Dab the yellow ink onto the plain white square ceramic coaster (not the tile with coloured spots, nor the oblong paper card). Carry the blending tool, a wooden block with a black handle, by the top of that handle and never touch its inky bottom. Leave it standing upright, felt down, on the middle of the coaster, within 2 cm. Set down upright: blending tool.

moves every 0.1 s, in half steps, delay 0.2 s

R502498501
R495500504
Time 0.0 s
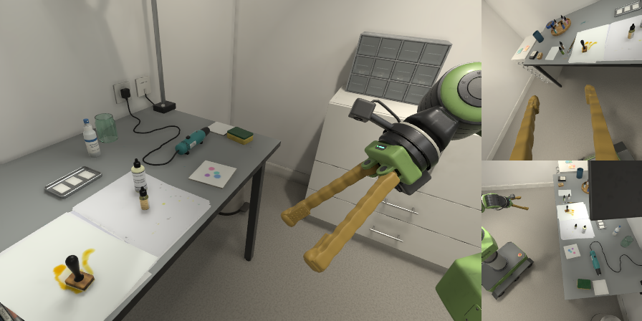C532 R523564310429565472494533594096e667432290

R485504508502500501500
R465510516505500503500
R445516523507502504500
R426522530509502505500
R416526533510502507500
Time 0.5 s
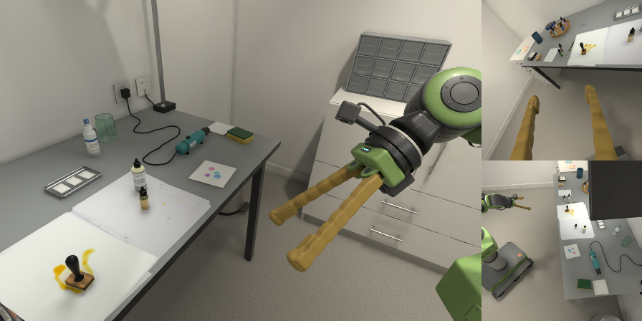C532 R517566312428564474494531595096e661432292

R410528535510502507500
R409530532511502505500
R410530530512502506500
R410530530512502506500
R411532528511502505500
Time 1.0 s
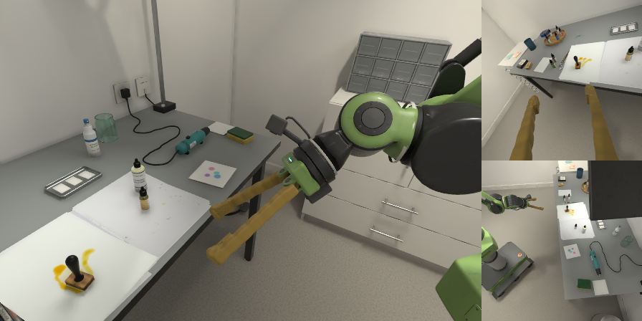C532 R490575321423562483494520598096e625434305

R411532528511502505500
R410534526511502505500
R412536522511502505500
R414538519512502506500
R417538518512502508500
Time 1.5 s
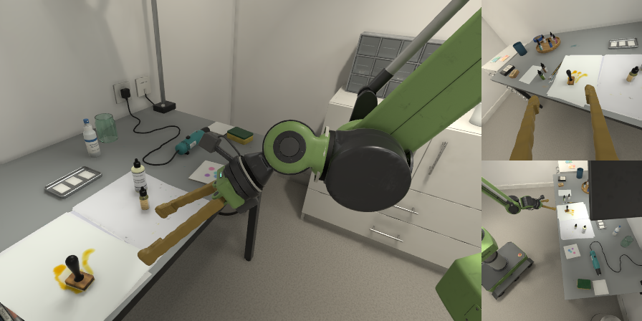C532 R467584328420559489494511599096e604441311

R428534513508502506500
R442530508507502504500
R458522503505502503500
R474514502504500502500
R488506501
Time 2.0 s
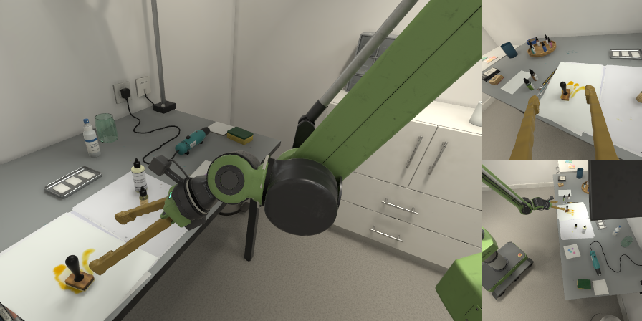C532 R447594331417556496496501600096e583452314

hold
hold
hold
hold
hold
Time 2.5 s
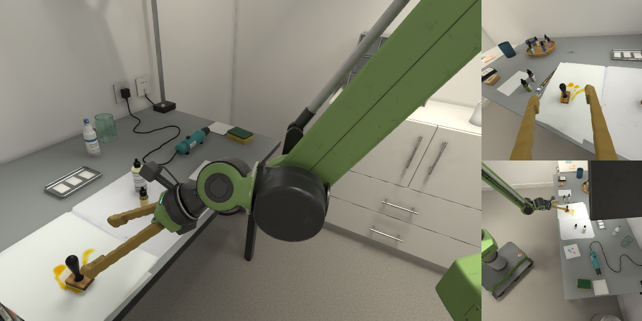C532 R444596331417555496496500600096e579455315

hold
R503494504
hold
hold
hold
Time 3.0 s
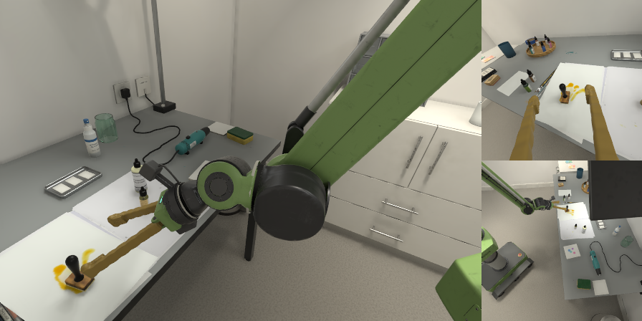C532 R444595331417555496496500600096e579454315

R493504501502500501460
R481512502500500500460
R466526500500500500460
R454532501
R451534499500502500462
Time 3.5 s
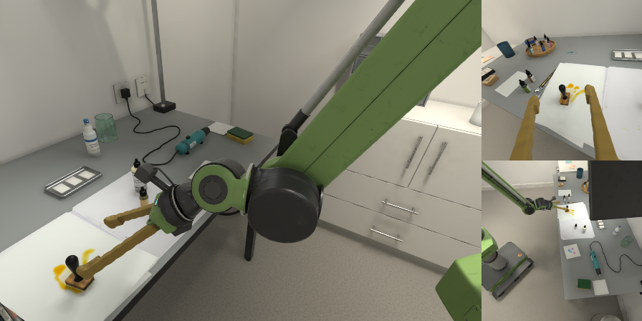C532 R441597331417555496496500600093e577456315

R457530500
R464524500
R470520501
R482512500
R491506500
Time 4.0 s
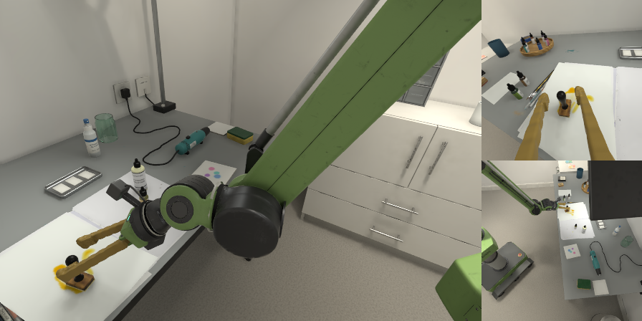C532 R429606331417555497496500600053e566465315

R497500501
hold
hold
R502498501500500500460
R502498501500500500460
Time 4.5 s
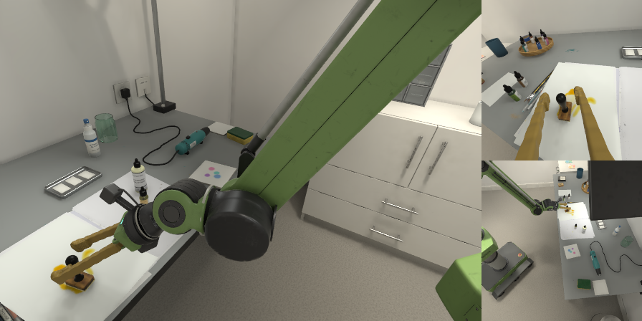C532 R427608331417555497496500600052e563467316

R502498501500500500460
R502496501500500500460
R502496501499500502460
R502498501499500502464
hold
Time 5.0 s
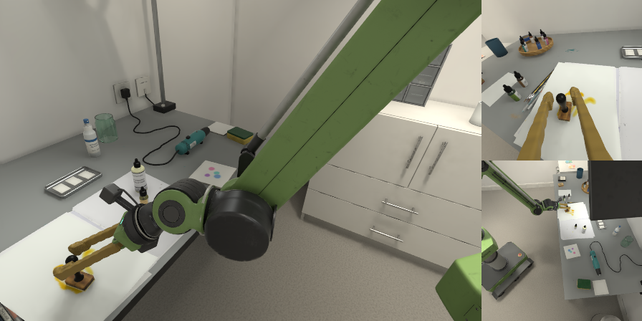C532 R427608331417555497497500600032e564467316

hold
hold
hold
R502496501
R502488501
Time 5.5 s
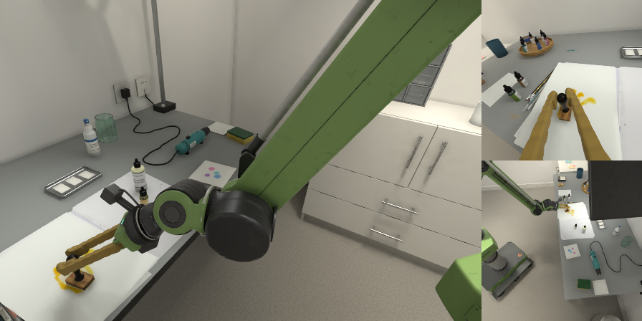C532 R427608331417555497497500600016e563468316

R502478501
R502460501
R500446500
R502432501
R502428501
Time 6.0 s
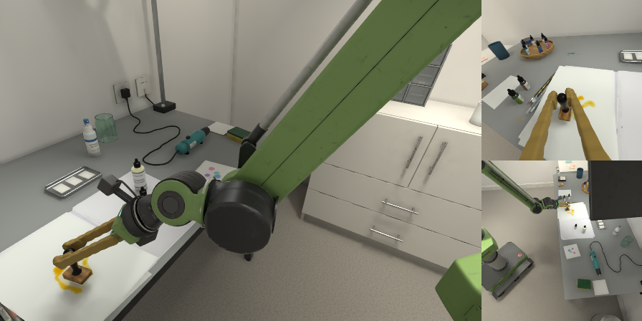C532 R426602331417555497497500600016e566465315

R502442501
R502464501
R502482501
hold
hold
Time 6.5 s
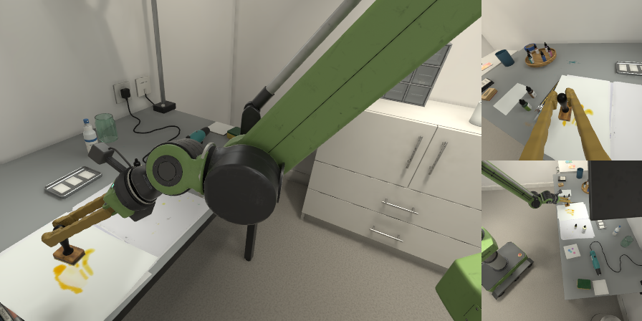C532 R427588331417555497497500600016e576456313

hold
R504488513
R508480529500502500500
R515472553500506500500
R523472577500510500500
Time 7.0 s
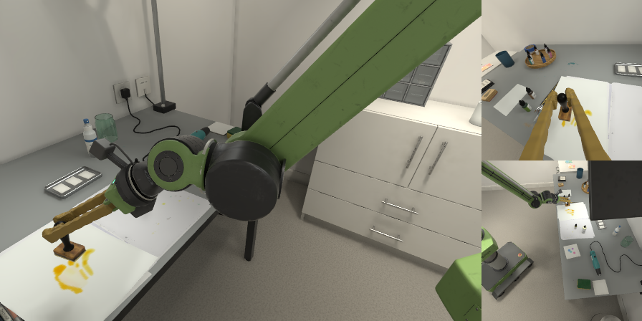C532 R427586333417555497497500600016e577455313

R528478593500510500500
R528486602502512501500
R530492608502514501500
R532496609500514500500
R530498608500514500500
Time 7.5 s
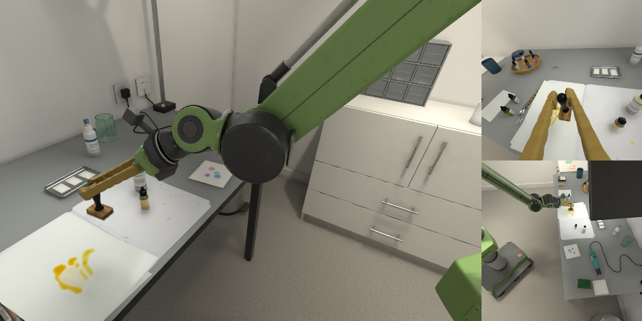C532 R433581356417555505506500600016e583452319

R531498606500514500500
R531498606500512500500
R531498606502512501500
R530500608503514499500
R531498606500514500500
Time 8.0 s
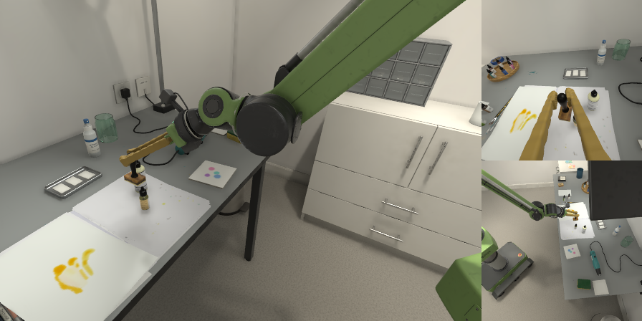C532 R442581385418555514517501599016e586453329

R530498608500514500500
R531498606500514500500
R531498606500514500500
R533498607500514500500
R533500607503512499500
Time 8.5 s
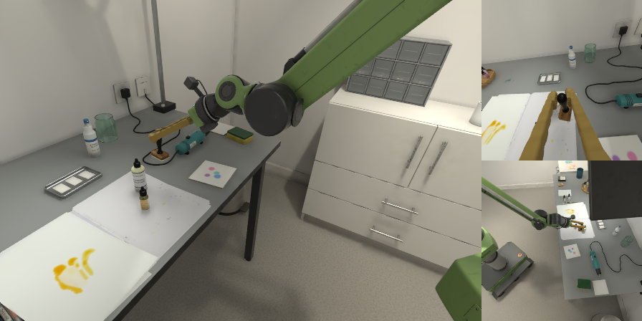C532 R450581414420555524529501596016e588456339

R531498606503512499500
R531498606500514500500
R531500606500514500500
R531498606500514500500
R532498604500514500500
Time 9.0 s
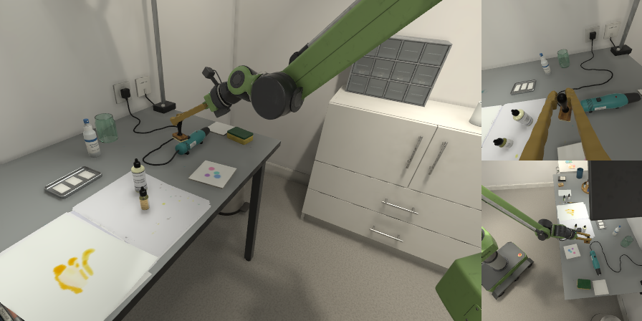C532 R458581443424555533540500592016e590460350

R534498605502514501500
R531498606502512501500
R531500606500512500500
R533500607500514500500
R532500604502514501500
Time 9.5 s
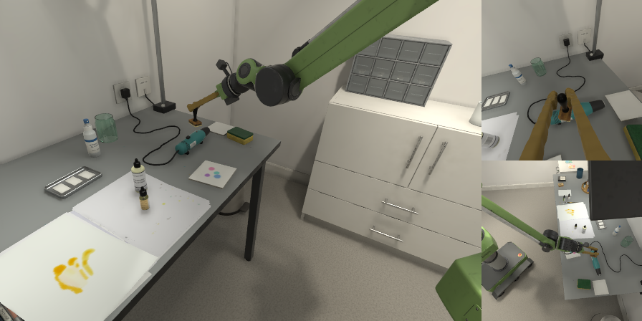C532 R466581473428555542550500586016e591466361

R532502604502514501500
R532508604502514501500
R532516604500512500500
R529528601500512500500
R528542593502512501500
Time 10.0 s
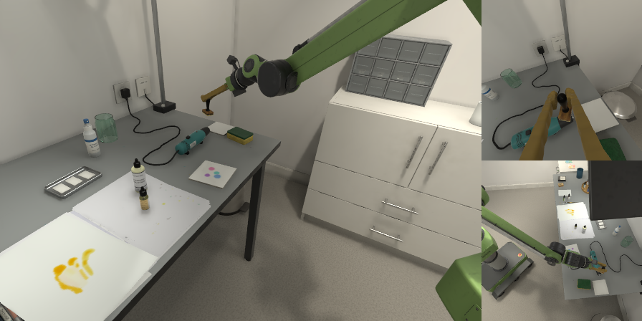C532 R475583501433555550560500580016e592475373

R524552575502510501500
R519558555500508500500
R511556531
R507550517
R505536507
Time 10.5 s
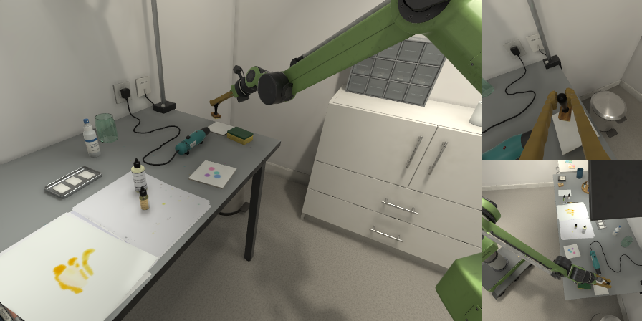C532 R480596522438555556567501574016e590491385

R503524504
hold
R503500499
hold
hold
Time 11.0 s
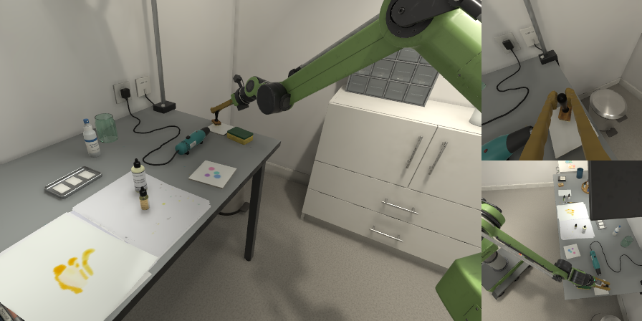C532 R481604523438555556567500574016e589497389

R504500502
R505500498
R509500496
R511498492
R513500493
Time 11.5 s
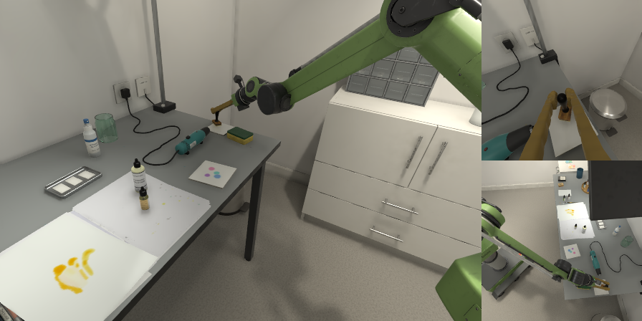C532 R481604523438555556567500574016e589497388

R510500494
R510500494
R510502494
R510502494
R509504496
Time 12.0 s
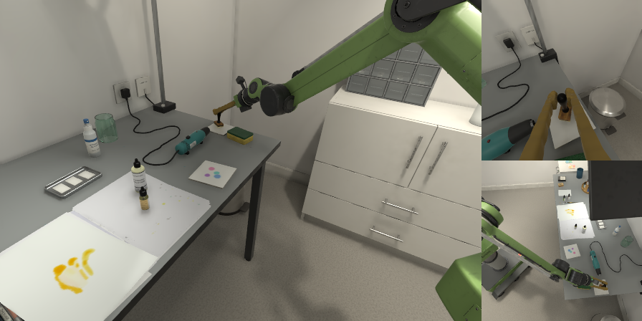C532 R484604521438555556567500574016e590495388

R509504496
R505506498
R503506499
R502508501
R502508501
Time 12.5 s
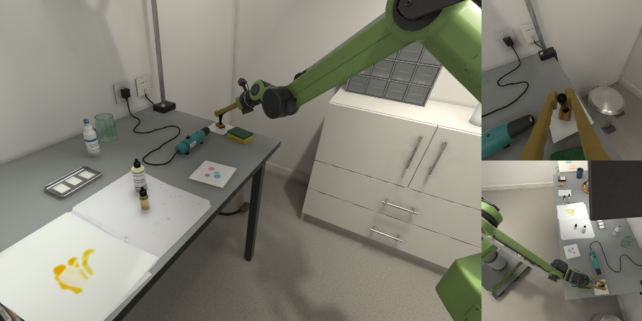C532 R485606520438555556567500574016e590494388

R502498501
R502498501
hold
hold
hold
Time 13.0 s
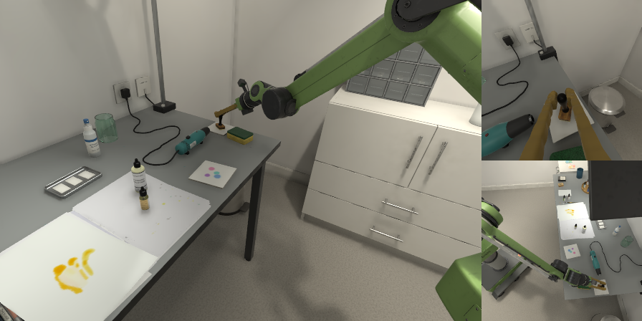C532 R485606520438555556567500574016e590494388

hold
R502500501
hold
hold
R502502501500500500526
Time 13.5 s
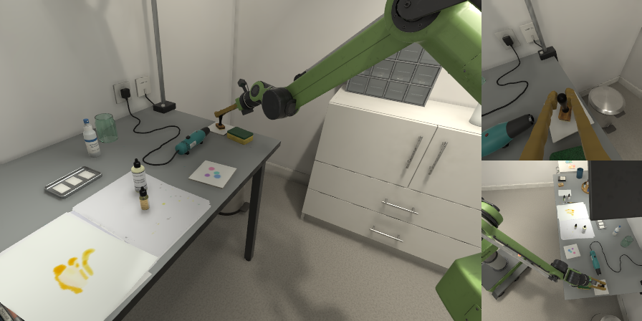C532 R485606520438555556567500574016e590494388

hold
R502500501
hold
hold
hold
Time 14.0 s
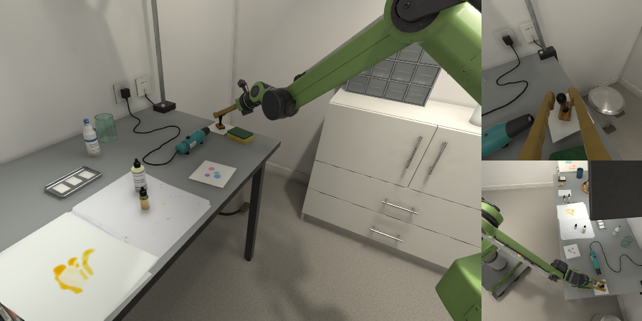C532 R485607520438555556567500574034e590495388

R506496496500500500540
R511490492500500500540
R520480483500500500540
R532468474500500500540
R542454466500500500539
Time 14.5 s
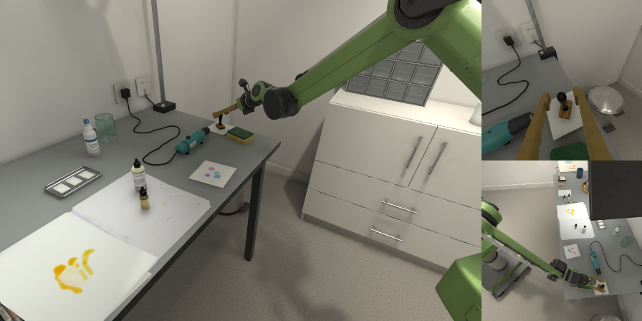C532 R487605518438555556567500574053e591493387

R548442459
R544440462
R538446470
R528460481
R518470487
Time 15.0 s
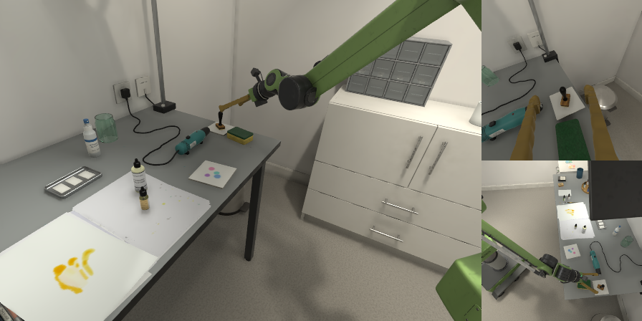C532 R498592508438555556567500574096e598477379

R510484494
R505494498
hold
hold
hold
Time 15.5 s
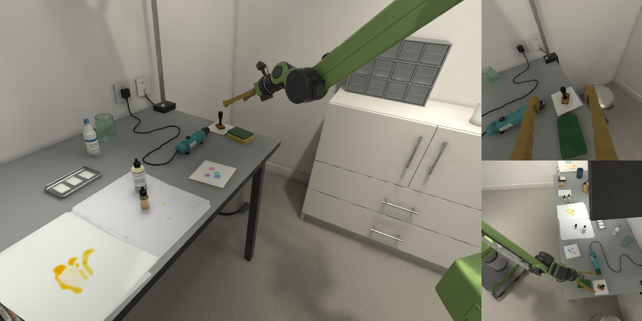C532 R501587505438555556567500574096e601471375

hold
hold
R502500501
hold
hold
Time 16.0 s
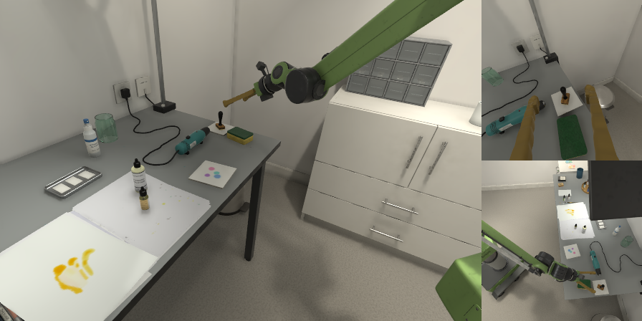C532 R501587506438555556567500574096e601471375

hold
hold
hold
hold
hold
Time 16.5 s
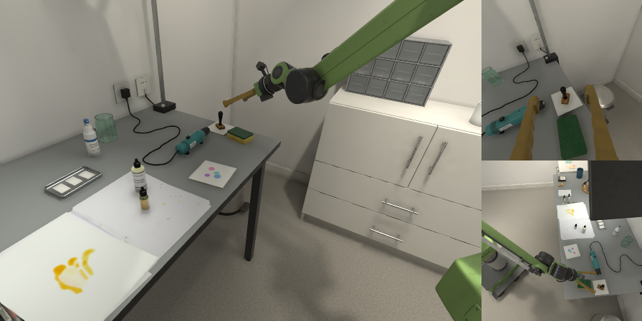C532 R501587506438555556567500574096e601471375

hold
hold
hold
hold
hold
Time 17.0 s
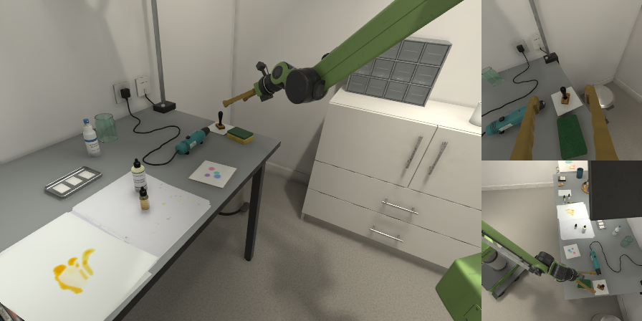C532 R501587506438555556567500574096e601471375

hold
hold
hold
hold
hold
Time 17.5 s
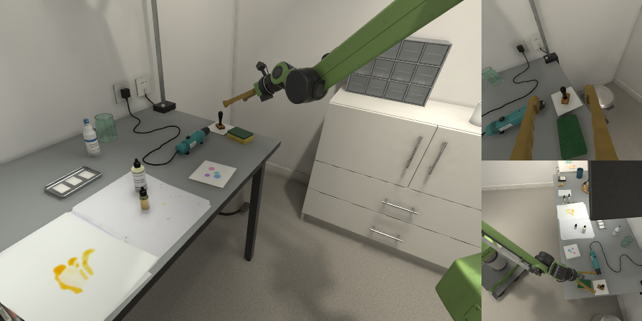C532 R501587506438555556567500574096e601471375

done
